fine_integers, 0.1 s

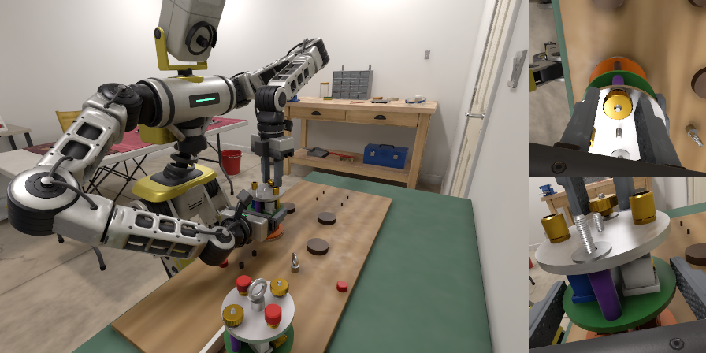R 346 -53 86, -11 99 -9, 99 11 0, 94. L 344 -13 152, 0 0 -100, 97 -23 0, 34. Base. Camera 704 -578 424, -52 77 -36, 83 55 -2
34639,-5285,8557,-11901,-13221,-10891,9447,34409,-1328,15194,24651,19448,41,3362,0,0,0

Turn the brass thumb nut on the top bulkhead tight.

34652,-5304,8556,-11903,-13218,-10901,8454,34411,-1321,15199,25654,18106,34,3362,-1,-1,1
